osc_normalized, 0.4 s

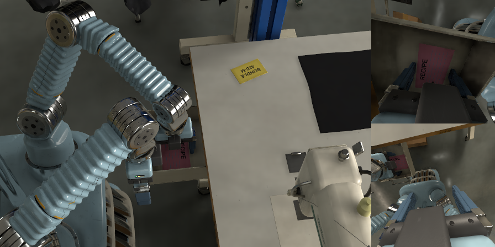R 344 -166 921, 0 0 -100, 0 -100 0, 94. L 427 31 671, 0 0 -100, -100 1 0, 84. Camera 385 -675 1964, 5 52 -85, 99 -11 -1

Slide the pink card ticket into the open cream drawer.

[0.000, 0.000, 0.000, 0.000, 0.000, 0.000, -1.00, 0.008, -0.001, 0.185, 0.000, 0.000, 0.000, -0.80]
